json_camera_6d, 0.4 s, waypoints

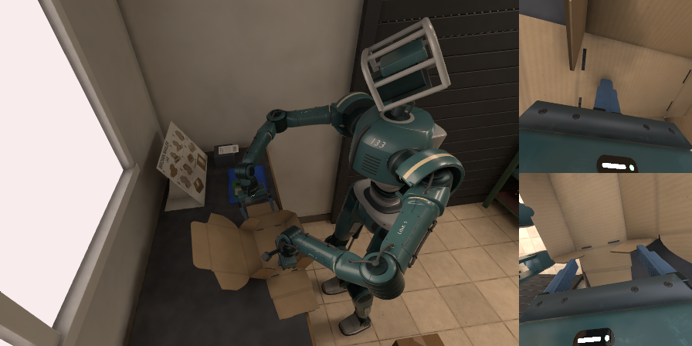R -2 164 1107, 26 82 51, -95 32 -3, 107. L 83 344 1021, -11 65 75, -22 -75 62, 0. Base. Camera 944, -6 -77 -64
{"right": {"position": [-0.002, 0.164, 1.107], "rotation": [0.191, 0.470, -0.862, -0.946, 0.322, -0.034], "gripper": 0.107}, "left": {"position": [0.083, 0.344, 1.021], "rotation": [-0.969, 0.095, -0.227, -0.218, -0.755, 0.618], "gripper": 0.000}, "base": [0.000, 0.000, 0.000]}

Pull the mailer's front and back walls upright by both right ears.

{"right": {"position": [0.036, 0.164, 1.118], "rotation": [0.194, 0.471, -0.861, -0.950, 0.308, -0.046], "gripper": 0.107}, "left": {"position": [0.084, 0.352, 1.027], "rotation": [-0.969, 0.097, -0.225, -0.219, -0.754, 0.619], "gripper": 0.000}, "base": [0.000, 0.000, 0.000]}
